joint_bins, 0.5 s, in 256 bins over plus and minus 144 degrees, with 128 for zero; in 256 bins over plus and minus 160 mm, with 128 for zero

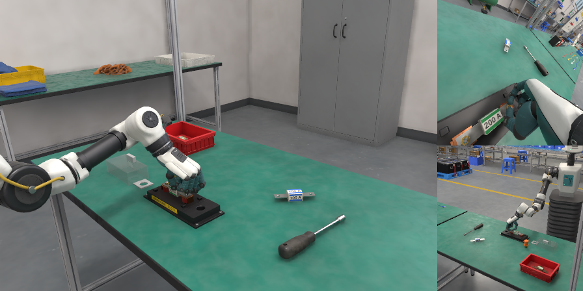R joints 37 9 67 -22 -87 69, 574 -387 45, 3 9 -100, 29 -95 -8, 0, tips 17 36 106, 22 56 107, 6 44 63, -10 42 56, -22 41 51. Torso joints 351. Base. Camera -121 -950 513, 78 51 -35, 53 -84 -4

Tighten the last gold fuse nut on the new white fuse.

119 139 142 161 142 83 6 128 127 128 128 129 129 128 128 128 128 128 128 128 128 128 128 128 128 128
